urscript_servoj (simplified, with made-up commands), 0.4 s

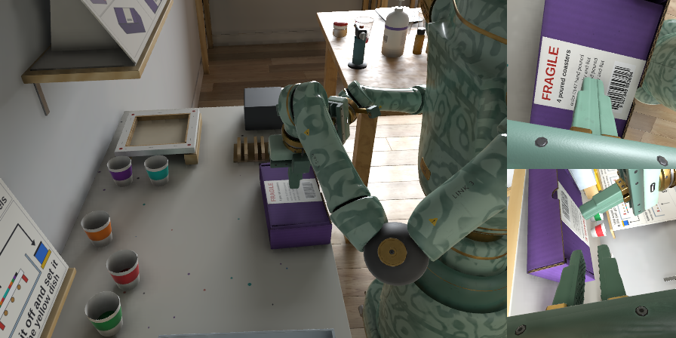R joints -12 20 -10 132 89 -46 -131, 384 -75 893, 56 82 -9, 15 1 99, 15. L joints 58 20 -52 111 109 -136 35, 448 52 880, 5 -20 -98, -100 -9 -3, 0. Torso joints 271. Base. Camera 509 770 1456, 3 -80 -60, -100 0 -4
right: servoj([-0.2116, 0.3460, -0.1774, 2.2969, 1.5456, -0.8022, -2.2794])
right: rq_move(219)
left: servoj([1.0085, 0.3492, -0.9060, 1.9393, 1.8947, -2.3750, 0.6111])
left: rq_move(255)
set_torso([0.271])
set_base([0.000, 0.000, 0.0000])

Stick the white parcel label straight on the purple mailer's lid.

right: servoj([-0.2110, 0.3464, -0.1772, 2.2982, 1.5441, -0.8027, -2.2768])
left: servoj([1.0087, 0.3782, -0.9556, 2.0563, 1.9303, -2.3830, 0.7281])
left: rq_move(252)
set_base([0.000, 0.000, -0.0001])
